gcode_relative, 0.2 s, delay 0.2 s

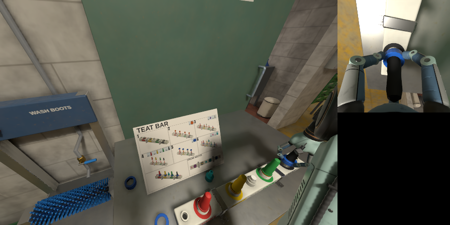R 160 -466 98, 0 -1 -100, 94 -35 0, 43, tips 0 -29 146, 26 15 146, -26 15 145. Base. Camera 70 179 574, 77 -29 -56, -36 -93 0

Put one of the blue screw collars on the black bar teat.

G91 G1 X0.6 Y0.1 Z-0.3 A-0.3 B-0.3 C-25.7 S28.5
